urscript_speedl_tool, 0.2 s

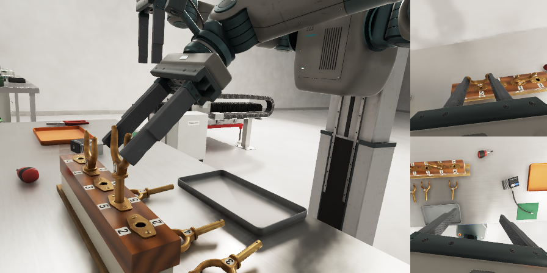R -145 -23 761, 0 100 0, -42 0 91, 128. L -104 106 378, -57 71 -42, -59 0 81, 59. Camera 274, 2 22 98, 100 -8 0

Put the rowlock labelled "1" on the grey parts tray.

speedl(in_tool([-0.002, -0.001, -0.001, 0.00, 0.00, 0.00]), a=5) # right
rq_move(0) # right
speedl(in_tool([0.036, 0.013, -0.114, 0.05, -0.10, -0.14]), a=5) # left
rq_move(163) # left
